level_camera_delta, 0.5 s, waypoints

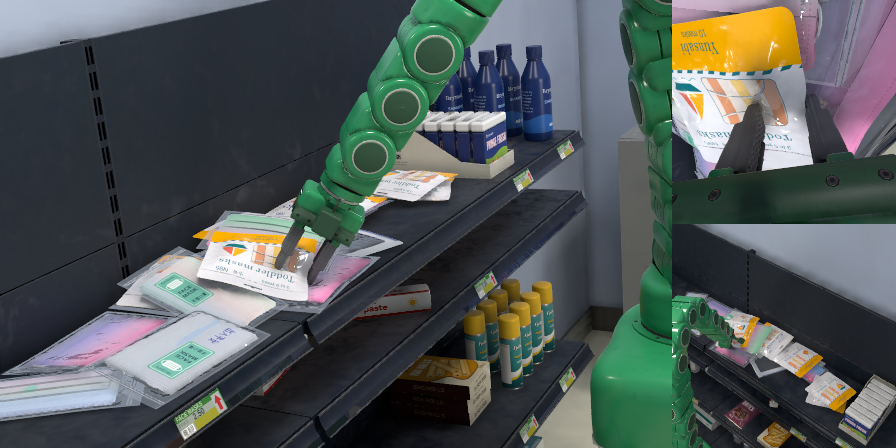R -108 484 1491, -56 82 12, 83 56 2, 40. Camera 521, -3 27 96, 99 10 0

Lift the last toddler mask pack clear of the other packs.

R499500500500500500492
